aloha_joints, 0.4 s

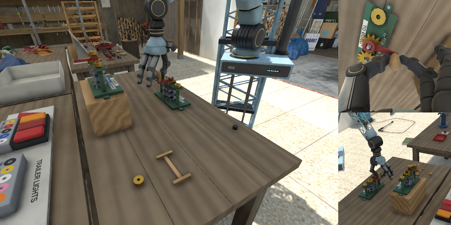R joints 29 19 -17 120 8 42 -31, 454 -371 159, 0 0 -100, 94 -34 0, 16, tips 0 -20 175, 30 95 176, 0 19 177, -30 95 176. Torso joints 451. Base. Camera 1179 -36 436, -79 -31 -52, -36 93 -2
[0.502, 0.337, -0.295, 2.086, 0.146, 0.733, -0.546, 0.10, 0.000, -0.020, 0.175, 0.030, 0.095, 0.176, 0.000, 0.019, 0.177, -0.030, 0.095, 0.176, 0.451, 0.000, 0.000, 0.000]

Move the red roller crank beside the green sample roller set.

[0.501, 0.337, -0.295, 2.089, 0.146, 0.730, -0.545, 0.02, 0.000, -0.021, 0.175, 0.030, 0.094, 0.176, 0.000, 0.019, 0.178, -0.030, 0.095, 0.176, 0.450, 0.000, 0.000, 0.000]
